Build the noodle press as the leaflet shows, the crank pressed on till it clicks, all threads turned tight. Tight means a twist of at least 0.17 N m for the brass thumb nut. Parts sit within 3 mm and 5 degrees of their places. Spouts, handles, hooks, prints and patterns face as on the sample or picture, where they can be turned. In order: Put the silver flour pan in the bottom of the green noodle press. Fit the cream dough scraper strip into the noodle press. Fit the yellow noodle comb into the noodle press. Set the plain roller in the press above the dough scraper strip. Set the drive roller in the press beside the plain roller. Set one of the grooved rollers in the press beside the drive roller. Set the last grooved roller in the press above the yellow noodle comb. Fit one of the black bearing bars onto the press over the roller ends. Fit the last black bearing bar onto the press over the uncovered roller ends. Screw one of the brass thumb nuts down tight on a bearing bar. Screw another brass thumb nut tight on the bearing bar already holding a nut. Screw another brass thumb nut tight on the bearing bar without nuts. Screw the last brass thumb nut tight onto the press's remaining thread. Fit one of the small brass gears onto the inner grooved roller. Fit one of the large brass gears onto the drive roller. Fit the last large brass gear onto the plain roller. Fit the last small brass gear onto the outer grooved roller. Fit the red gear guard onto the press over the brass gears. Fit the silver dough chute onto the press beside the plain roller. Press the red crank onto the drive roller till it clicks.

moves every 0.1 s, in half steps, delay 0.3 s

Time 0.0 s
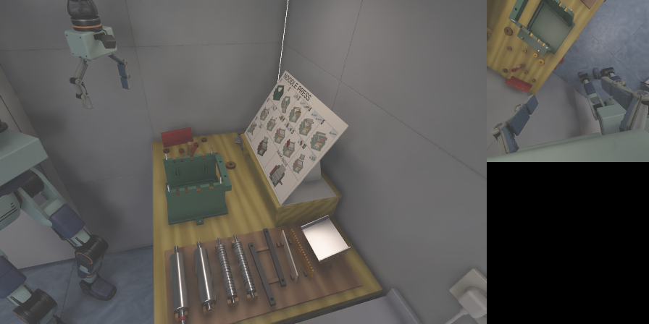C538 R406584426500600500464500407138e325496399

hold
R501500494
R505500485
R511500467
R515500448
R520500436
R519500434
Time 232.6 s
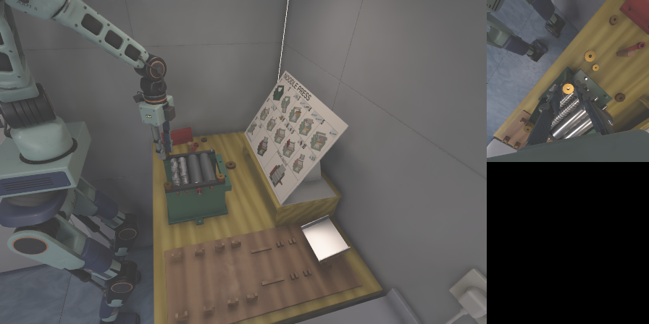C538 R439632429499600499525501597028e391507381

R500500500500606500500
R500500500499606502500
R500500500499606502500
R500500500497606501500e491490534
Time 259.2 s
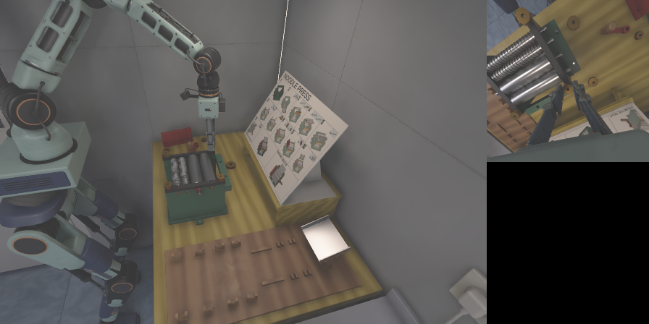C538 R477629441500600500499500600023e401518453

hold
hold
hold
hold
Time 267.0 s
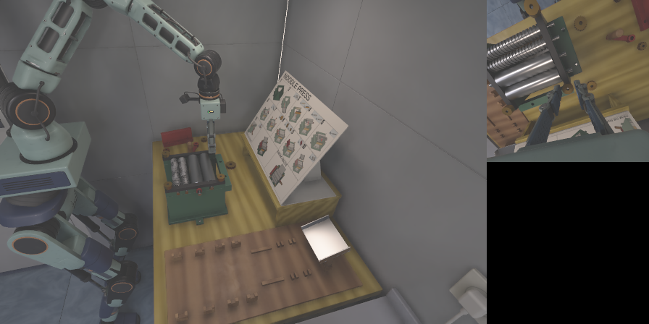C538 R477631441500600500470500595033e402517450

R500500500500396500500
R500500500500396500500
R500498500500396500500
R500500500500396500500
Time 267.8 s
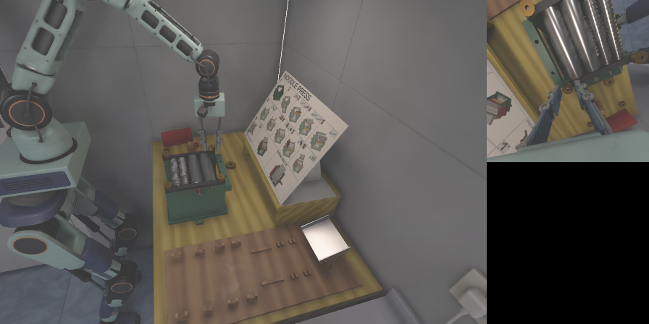C538 R477631441500600500402500480033e404513439

R500500500502396501500
R500500500500398500500
R500500500500396500500
R500500500500396500500
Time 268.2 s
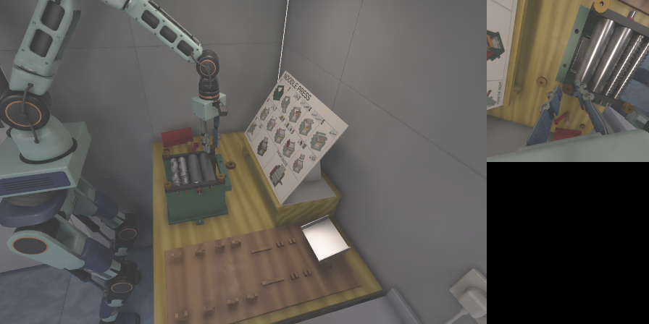C538 R477631440500600500453500412033e406511431

R500500500500396500500
R500500500500396500500
R500500500500396500500
R500500500500396500500
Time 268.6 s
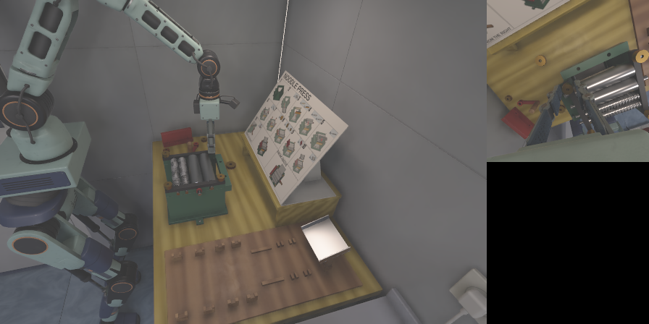C538 R477631441500600499529500404033e407511426

R500500500500396500500
R500500500500396500500
R500500500500398500500
R500500500500396500500
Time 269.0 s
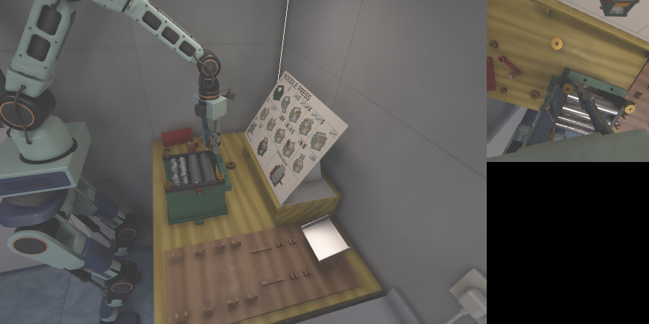C538 R477631440500600499588500453033e409511420

R500500500500396500500
R500500500500400500500
R500500500500418500500
R500500500500446500480
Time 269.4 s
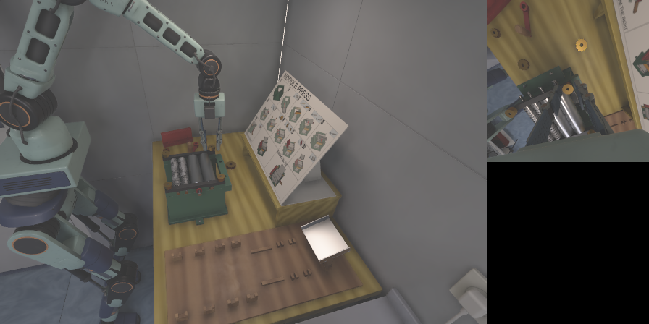C538 R477631440500600499596500529033e410512415

R500500500500490500500
R500502500500534500500
R500500500500572500500
R500500500500594500500
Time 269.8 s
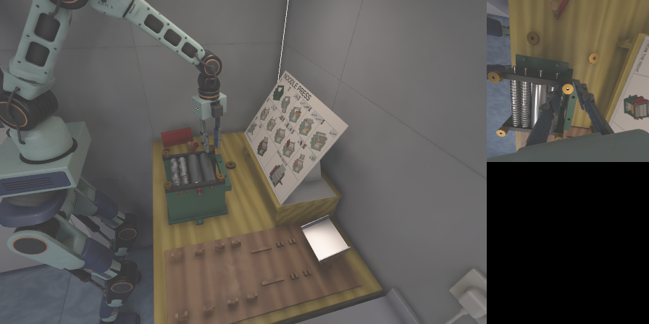C538 R477631440500600499577501563027e411512412

R500500500500602500500
R500500500500604500500
R500500500500606500500
R500500500500604500500
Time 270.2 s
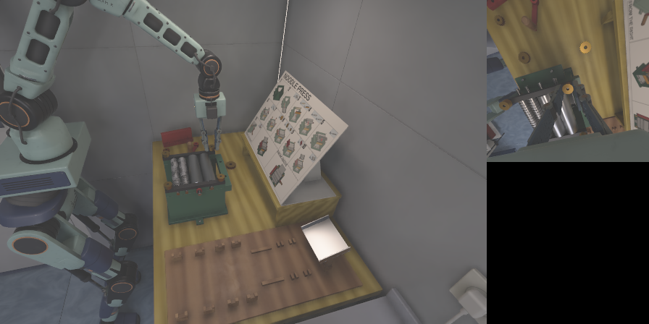C538 R477631440500600499600500505024e410511416

R500500500500604500500
R500500500500604500500
R500500500500604500500
R500500500500604500500
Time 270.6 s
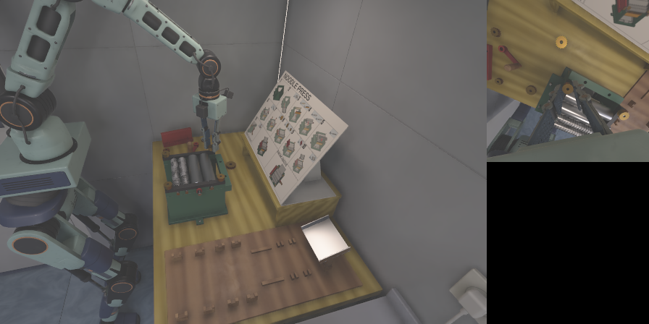C538 R477631440500600499574500433024e408511422

R500500500500602500500
R500500500500604500500
R500500500500604500500
R501500498500604500500
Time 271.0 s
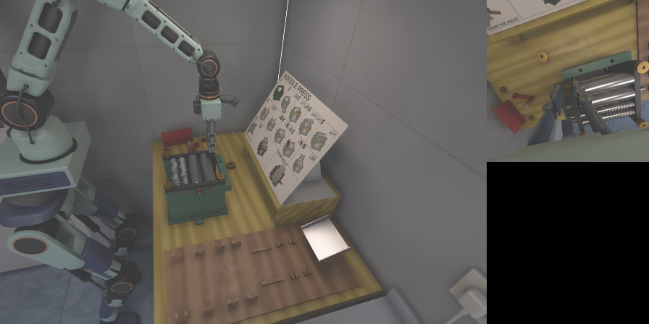C538 R477631441500600499515500401024e407511426

R501500498500604500500
R501500498500602500500
R501500498500602500500
R501500498498604499500
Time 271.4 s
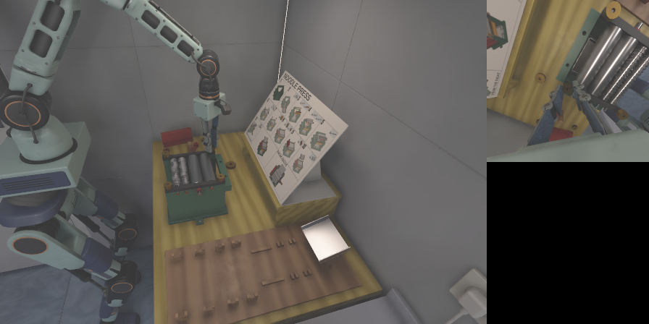C538 R477631441500600500433500426024e406512433

R501500498498604499500
R501500498500604500500
R501500498500604500500e493510538
R498500499498604499500
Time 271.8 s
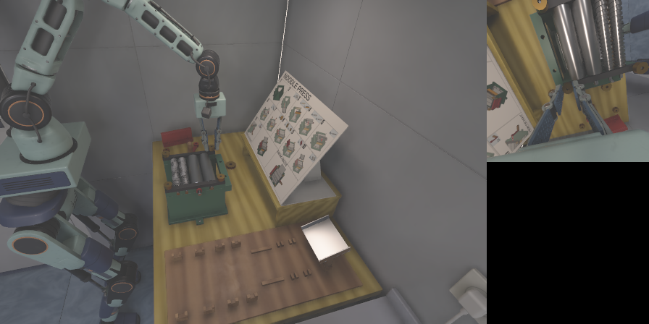C538 R477631441500600500400500495024e405513439

R498500499497604501500
R498500499499604502500
R498500499499604502500
R498500499500600500500
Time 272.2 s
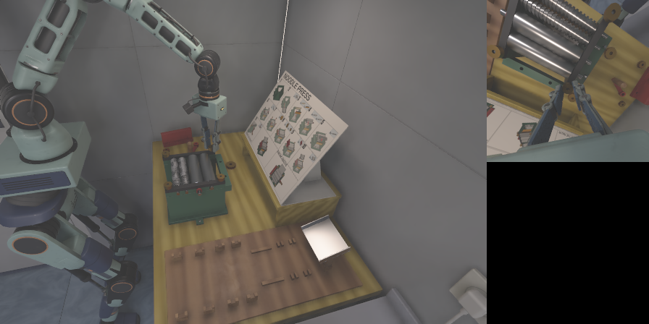C538 R477631441500600500426500567024e403515446

R498500499500582500500
R498500499499558502500
R500500500499532502500
hold
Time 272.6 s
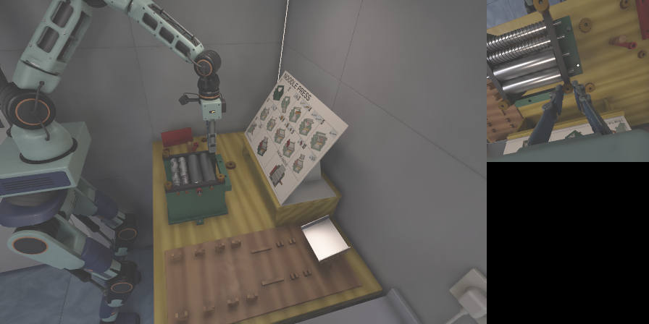C538 R477631441500600500482500598024e402517451

hold
R498500499500478500510
R498500499500452500509
R498500499500426500500
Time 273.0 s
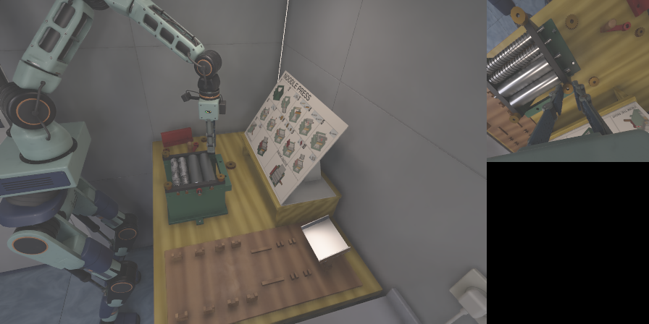C538 R477631441500600500502500600024e402519454

R500500500500406500500
R502500501500398500500
R502500501500398500500
R500500500500396500500
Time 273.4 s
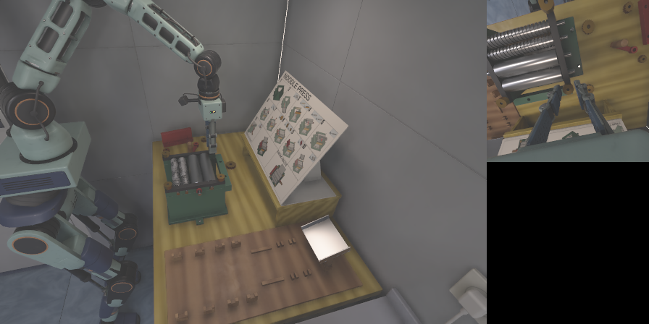C538 R477631441500600500452500588033e403516449

R500500500500396500500
R500500500500396500500
R500500500500396500500
R498500499500396500500
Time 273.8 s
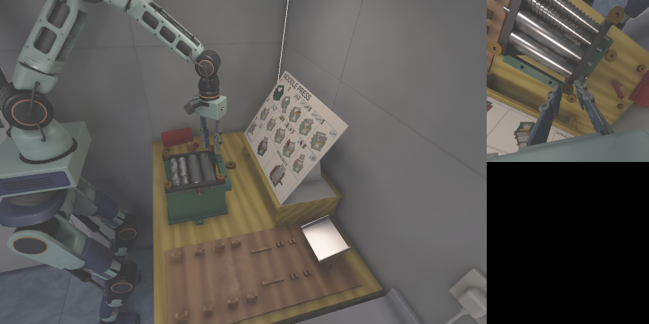C538 R477631441500600500407500538033e404514444

R500498500502396501500
R500500500502398501500
R500500500500396500500
R500500500500396500500
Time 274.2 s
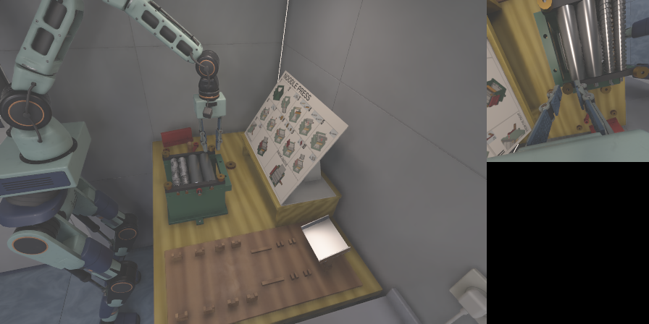C538 R477631441500600500412500453033e405512436

R500500500500396500500
R500500500500396500500
R500500500500396500500
R500500500500398500500
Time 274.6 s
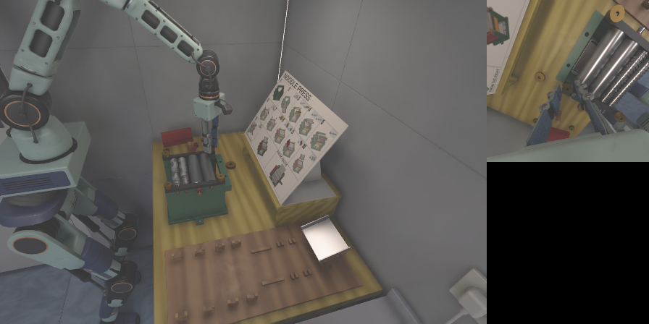C538 R477631440500600499471499404033e406511430

R500500500500396500500
R500500500500396500500
R500500500500396500500
R500500500499396502500
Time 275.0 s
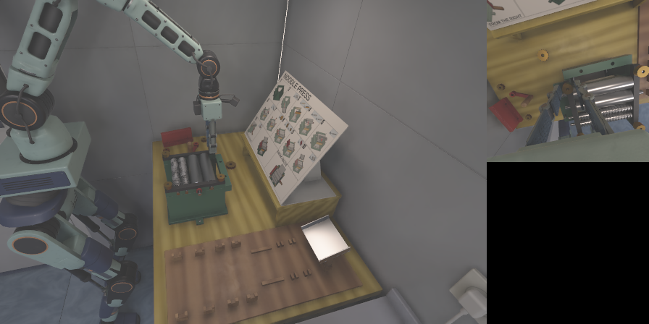C538 R477631440500600499547499412033e408511425

R500500500499396502500
R500502500502396501500
R499500497502396501500
R500500500500396500500
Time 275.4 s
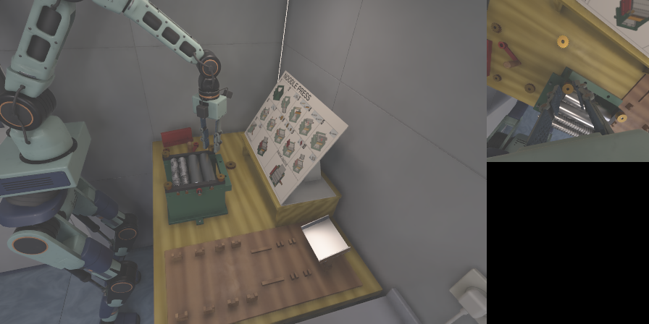C538 R477631441500600499596500471033e409511419

R500500500500400500500
R500500500500418500500
R500500500500444500480
R499500502500490500500
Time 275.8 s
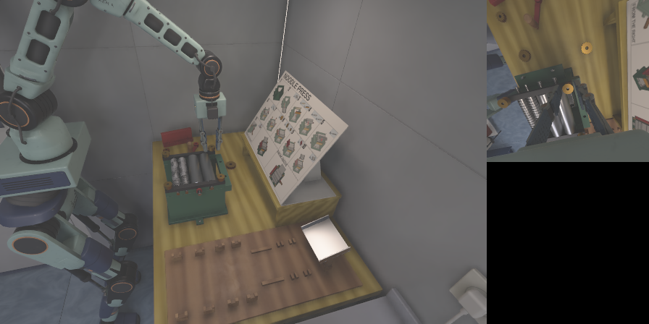C538 R477631440500600499589501546033e411512413

R500500500500534500500
R498500499500572500500
R500500500500594500500
R500500500500604500500
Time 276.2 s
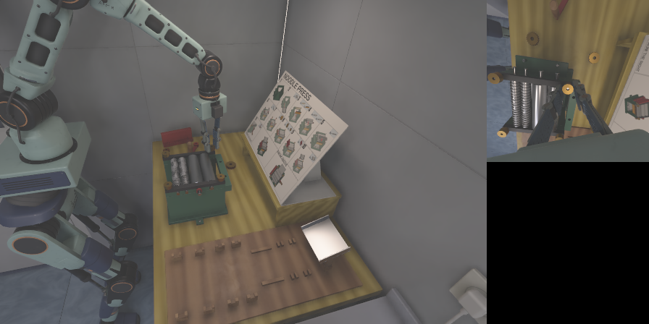C538 R477631440500600499583501556024e411512412

R500500500500606500500
R500500500500604500500
R500500500500604500500
R500500500500604500500
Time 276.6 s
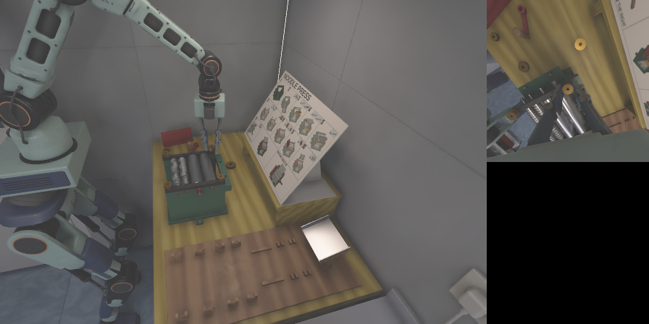C538 R477631440500600500599500485024e410511418

R500500500500604500500
R500500500500602500500
R500500500499604502500
R500500500499606502500
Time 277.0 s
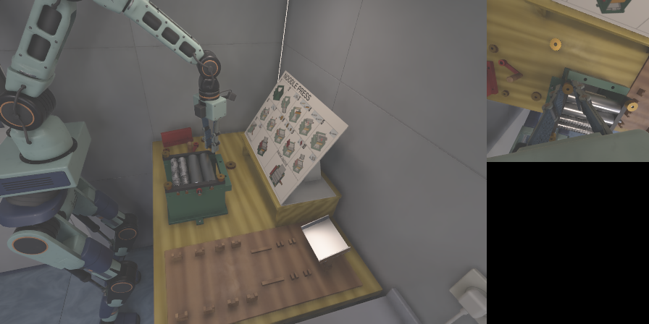C538 R477631441500600500560500420024e408511423

R500500500500604500500
R500500500498604499500
R500500500498604499500
R500500500500604500500
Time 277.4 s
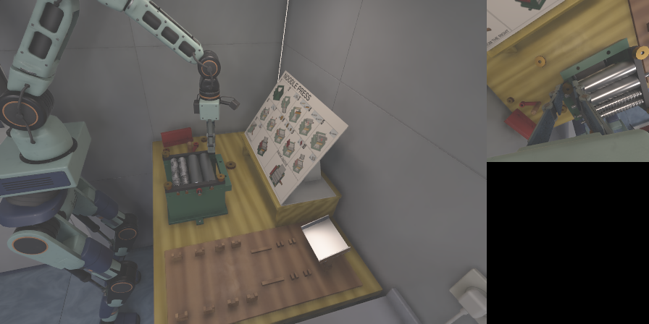C538 R477631441499600500495500400024e407511427

R500500500500606500500
R500500500500604500500
R500500500500602500500
R500500500499604502500
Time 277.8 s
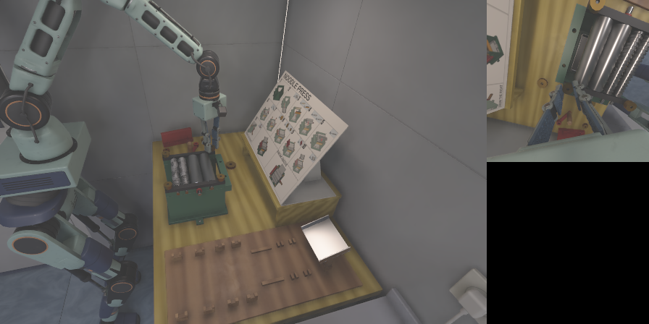C538 R477631441500600500426500433024e406512433

R500500500499604502500
R500500500500604500500
R500500500500604500500
R500500500499604502500
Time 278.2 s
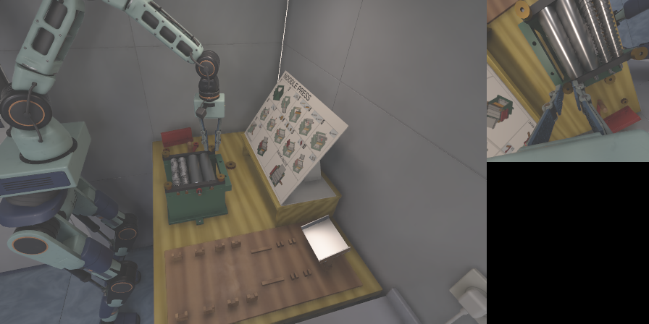C538 R477631441500600500401500514024e404513440

R500500500499604502500
R500500500500604500500e492516540
R500500500498602499500
R500500500498582499500
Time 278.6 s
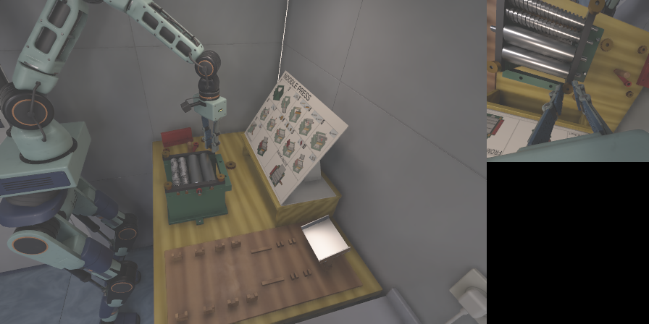C538 R477631441499600500432499574024e404515445

R500500500500560500500
R500500500500532500500
hold
hold
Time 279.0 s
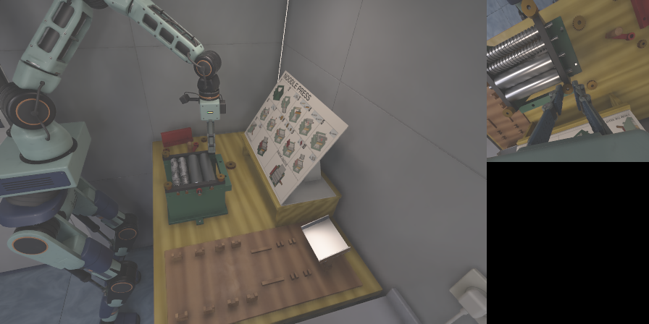C538 R477631441500600501498499600024e402518454

R500500500500478500510
R500500500499452502509
R500500500500426500500
R500500500500406500500
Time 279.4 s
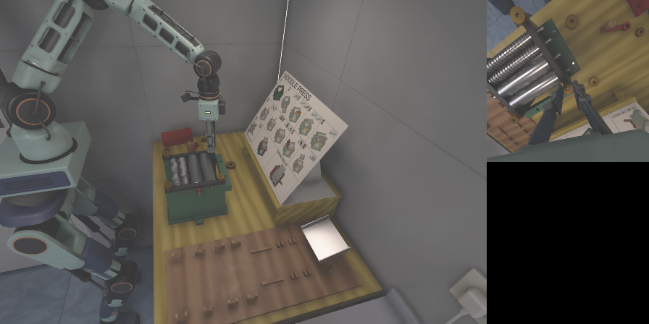C538 R477631441500600500496500600025e402518453

R499498497500398500500
R500500500500398500500
R500500500500396500500
R500500500500396500500
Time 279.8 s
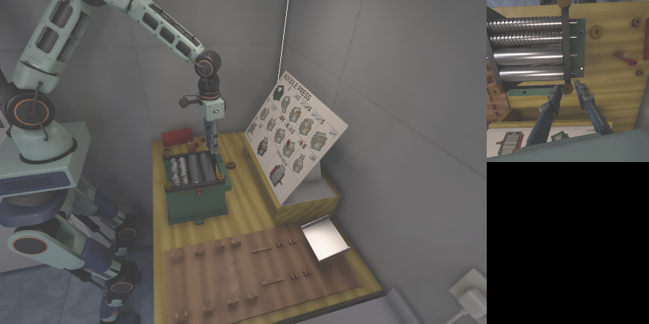C538 R477631441500600500444500583033e403516449

R500500500500396500500
R500500500500398500500
R500500500502396501500
R500500500502396501500
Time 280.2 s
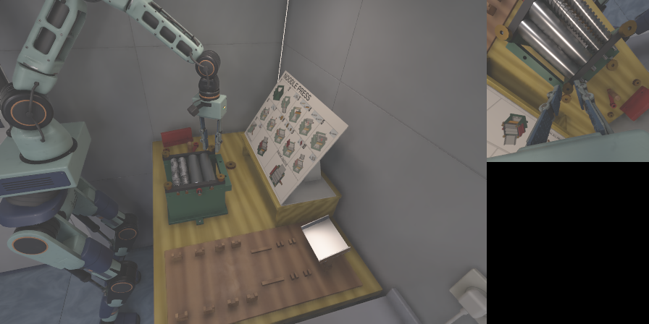C538 R477631441500600499400500510033e404513441

R501500498500398500500
R498500499500398500500
R500500500500396500500
R500500500500396500500
